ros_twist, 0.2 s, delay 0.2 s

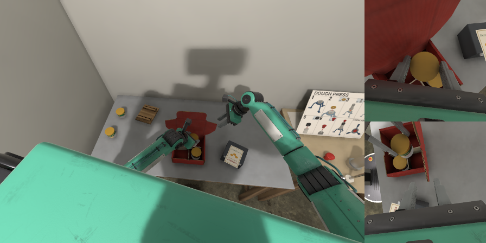R 625 -35 231, -10 47 -88, 98 20 -1, 34. L 537 85 154, 57 -34 -75, -51 -86 0, 57. Base. Camera 123 21 917, 54 16 -83, 29 -96 0

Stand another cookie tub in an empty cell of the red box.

right_twist: {linear: {x: 0.000, y: 0.000, z: 0.000}, angular: {x: 0.00, y: 0.00, z: 0.00}}
right_gripper: {position: 0.034}
left_twist: {linear: {x: 0.031, y: -0.020, z: -0.084}, angular: {x: 0.00, y: 0.01, z: 0.04}}
left_gripper: {position: 0.054}
cmd_vel: {linear: {x: 0.000, y: 0.000}, angular: {z: 0.00}}
